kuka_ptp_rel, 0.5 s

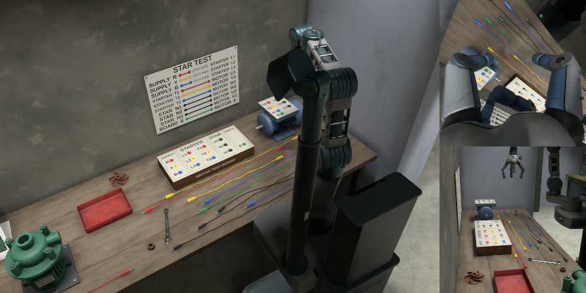R joints 53 -38 -1 91 -9 90 -96, 468 -201 1115, 0 0 -100, 0 100 0, 19, tips 0 -62 157, 63 0 158, 0 -23 98, -63 0 158. Torso joints 565. Base. Camera -557 599 2006, 68 -29 -67, -45 -89 -7

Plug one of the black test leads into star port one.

PTP_REL {A1 0.10, A2 0.07, A3 -0.01, A4 -0.01, A5 -0.08, A6 0.01, A7 -0.09}
GRIP(19.1)
SET_base({forward 2.1, left 0.0, turn_left 2.74})
